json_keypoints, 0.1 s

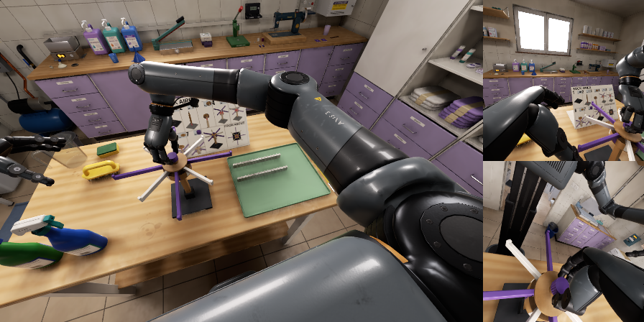R 539 69 287, 1 0 -100, -80 60 -1, 27, tips 17 21 124, 25 67 125, 6 64 125, -13 40 66. L 538 334 378, 7 -69 -72, -99 7 -16, 96, tips 17 13 122, 29 -106 123, 6 -107 125, -18 -107 121. Base. Head -20 52. Camera 121 -25 716, 58 -21 -78, -34 -94 0
{"right": {"points": [538.4, 69.3, 406.9, 558.2, 54.9, 287.1, 520.2, 83.3, 286.8], "thumb": [16.7, 21.4, 123.7], "index": [25.3, 66.7, 124.5], "middle": [5.6, 64.0, 125.2], "ring": [-13.1, 40.0, 66.4]}, "left": {"points": [530.6, 416.9, 463.7, 481.3, 337.6, 368.6, 595.6, 329.8, 386.6], "thumb": [16.9, 12.6, 122.0], "index": [29.1, -106.0, 123.5], "middle": [5.6, -106.9, 124.6], "ring": [-18.0, -107.0, 121.0]}, "base": [0.0, 0.0, 0.000], "head": [-0.350, 0.900]}

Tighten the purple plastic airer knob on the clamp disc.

{"right": {"points": [538.9, 68.7, 406.6, 547.7, 56.8, 286.7, 531.9, 80.6, 286.6], "thumb": [19.1, 47.7, 116.2], "index": [24.3, 51.9, 121.1], "middle": [5.6, 55.7, 120.6], "ring": [-13.1, 40.4, 63.9]}, "left": {"points": [530.7, 416.3, 464.2, 481.4, 337.1, 369.0, 595.7, 329.3, 387.0]}, "base": [0.2, 0.0, 0.000]}
